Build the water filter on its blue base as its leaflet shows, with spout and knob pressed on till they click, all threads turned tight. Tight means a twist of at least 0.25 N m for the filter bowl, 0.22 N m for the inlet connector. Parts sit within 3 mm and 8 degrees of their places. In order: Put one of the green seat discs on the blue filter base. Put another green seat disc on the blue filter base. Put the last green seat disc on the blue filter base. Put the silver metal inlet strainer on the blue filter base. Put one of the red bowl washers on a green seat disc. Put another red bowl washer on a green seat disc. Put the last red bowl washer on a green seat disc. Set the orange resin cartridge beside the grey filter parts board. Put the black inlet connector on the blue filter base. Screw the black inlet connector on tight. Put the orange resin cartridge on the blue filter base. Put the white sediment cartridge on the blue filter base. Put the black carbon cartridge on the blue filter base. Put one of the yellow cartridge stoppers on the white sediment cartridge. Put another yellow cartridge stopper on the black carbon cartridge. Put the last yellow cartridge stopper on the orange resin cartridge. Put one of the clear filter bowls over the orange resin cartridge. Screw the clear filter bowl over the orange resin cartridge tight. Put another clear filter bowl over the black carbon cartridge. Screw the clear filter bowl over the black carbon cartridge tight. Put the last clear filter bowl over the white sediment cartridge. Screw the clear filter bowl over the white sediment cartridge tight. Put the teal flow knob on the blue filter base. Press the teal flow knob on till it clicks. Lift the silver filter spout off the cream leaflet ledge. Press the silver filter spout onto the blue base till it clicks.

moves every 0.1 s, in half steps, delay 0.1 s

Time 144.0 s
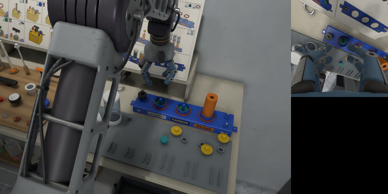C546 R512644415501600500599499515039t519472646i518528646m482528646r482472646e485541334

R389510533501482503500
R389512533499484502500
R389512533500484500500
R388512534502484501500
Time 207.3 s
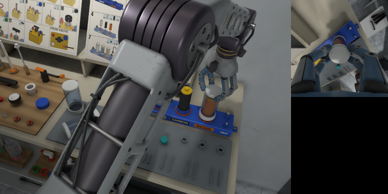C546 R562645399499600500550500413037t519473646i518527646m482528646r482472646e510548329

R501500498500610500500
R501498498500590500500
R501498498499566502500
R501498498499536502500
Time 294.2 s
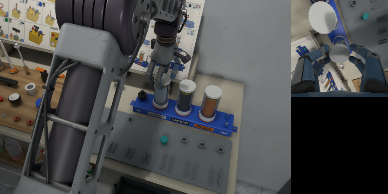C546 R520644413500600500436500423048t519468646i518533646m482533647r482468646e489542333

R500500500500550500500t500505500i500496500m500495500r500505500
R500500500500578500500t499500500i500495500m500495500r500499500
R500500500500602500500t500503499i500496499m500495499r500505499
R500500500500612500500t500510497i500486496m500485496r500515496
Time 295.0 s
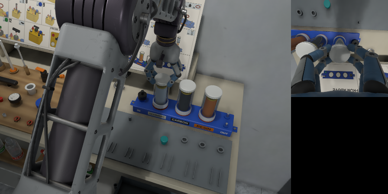C546 R520644413500600500410500544038t519474646i518527646m482528646r482473646e489542333

R501500498500614500500
R500500500500616500500i500474491
R500500500500616500500
R501500498500614500500
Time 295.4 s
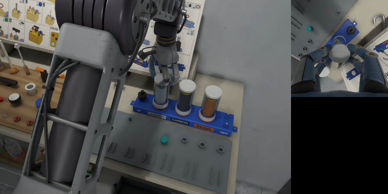C546 R520645413500600500476500597037t519474646i518527646m482528646r482473646e489542334

R501500498500614500500
R501500498500614500500
R501500498500614500500
R501500498500614500500
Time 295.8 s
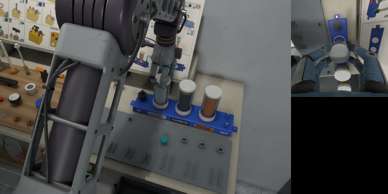C546 R520645413500600500558500581037t519474646i518527646m482528646r482473646e489542334

R501500498500614500500
R501500498500614500500
R501500498500614500500
R501500498500614500500
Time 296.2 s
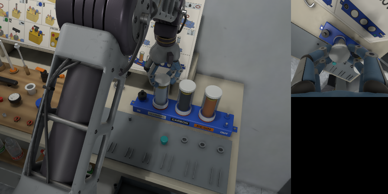C546 R520645413500600500598500519037t519474646i518527646m482528646r482473646e489542334

R501500498500614500500
R501500498500614500500
R501500498500614500500
R501500498500614500500
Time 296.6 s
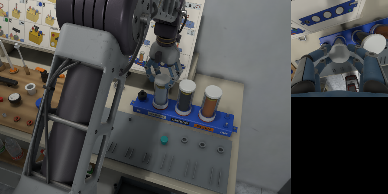C546 R520645413500600501578500438037t519474646i518527646m482528646r482473646e489542334

R501500498500612500500
R499500497500592500500
R499500497500564500500
R501498498500534500500
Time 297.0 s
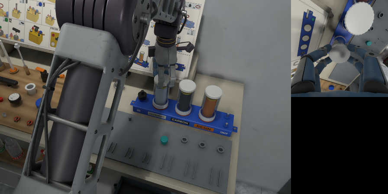C546 R520645413501600501510501401037t519473646i518527646m482528646r482472646e489542333

hold
hold
Rt499513496i500481494m500480494r500520494
Rt500504499i500493499m500493499r500507499
R501500498500496500500t500499500i500501500m500501500r500500501
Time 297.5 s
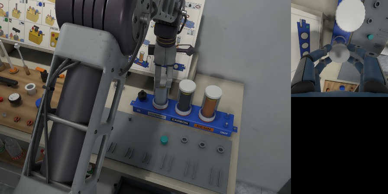C546 R520645413501600501495501400038t519473646i518527646m482528646r482472646e489542333

Rr500500499
R500500500500496500500i500501500m500501500r500500499
R500500500498492499500t500500499m500501500
R500500500498474499500t500498500i500503500m500503500r500498500
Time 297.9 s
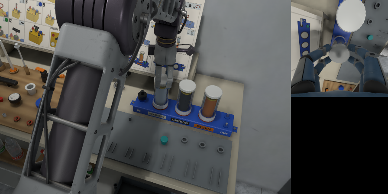C546 R520645413501600501498501400042t519471646i518529646m482529646r482469646e489542333

R500500500500448500500t500493500i500506500m500507500r500495500
R500500500500420500500t499492500i500506500m500508500r500494500
R500500500500396500500t499495500m500504500r500496500
R500500500500386500500r500499500
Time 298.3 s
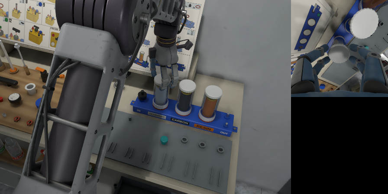C546 R520645413501600500553500415055t519464646i518535646m482536646r482464646e489542333

R500500500500386500500
R500500500500386500500
R500500500500384500500
R500500500500384500500
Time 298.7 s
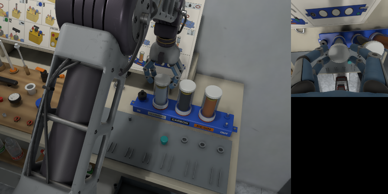C546 R520645413501600501599499486055t518464646i518535646m482536646r482464646e489542333

R500500500500384500500
R500500500500384500500
R500500500500386500500
R500500500498386499500
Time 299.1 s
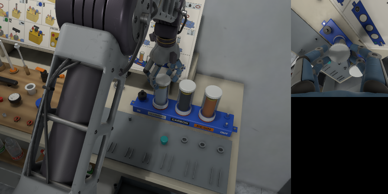C546 R520645413500600501581499559055t518464646i518535646m482536646r482464646e489542333

R500500500498384499500
R500500500500384500500
R500500500500386500500
R500500500500386500500
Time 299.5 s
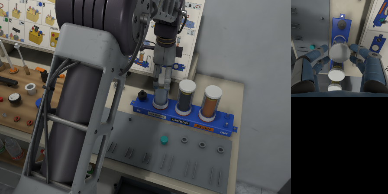C546 R520645413501600500507499600055t518464646i518535646m482536646r482464646e489542333

R500500500500384500500
R500500500500384500500
R500500500498384499500
R500500500498384499500
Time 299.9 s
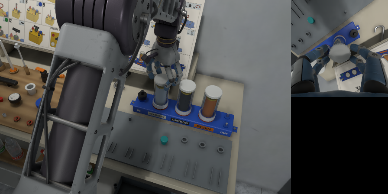C546 R520645413501600500420500561055t518464646i518535646m482536646r482464646e489542333

R500500500500386500500
R500500500500386500500
R500500500500388500500
R500500500500408500500
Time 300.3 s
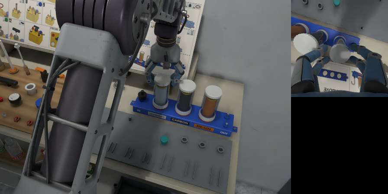C546 R520645413501600500401501489055t518464646i518535646m482536646r482464646e489542333

R500500500500436500500
R500500500500466500500
R500500500500488500500
hold
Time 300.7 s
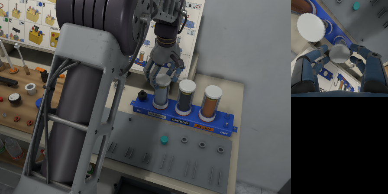C546 R520645413500600500413500450055t518464646i518535646m482536646r482464646e489542333

hold
R500500500500502500500t500501500i500499500m500498500r500501500
R500500500500504500500t500504500i500495500m500495500r500505500
R500500500500504500500
R500500500500510500500t500504500i500495500m500495500r500505500
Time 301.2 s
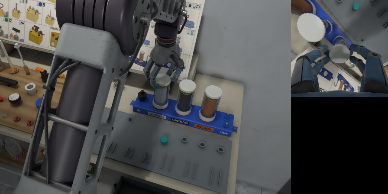C546 R520645413500600500413500451053t518465646i518534646m482535646r482465646e489542333

R500500500500530500500t500504500i500495500m500495500r500504500
R500500500500552500500t500504500i500495500m500495500r500504500
R500500500500582500500t500504500i500499500m500501500r500499500
R500500500500606500500t500504500i500501500m500501500r500499500
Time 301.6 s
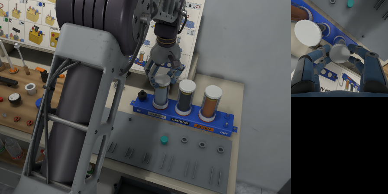C546 R520645413500600500402500479042t518470646i518529647m482531647r482470646e489542333

R500500500500614500500t500504500
R500500500500616500500i500493499m500492499r500507499
R499500502500618500500t500509497i500481495m500481495r500517496
R499500502500614500500t500515495i500472491m500471491r500526492
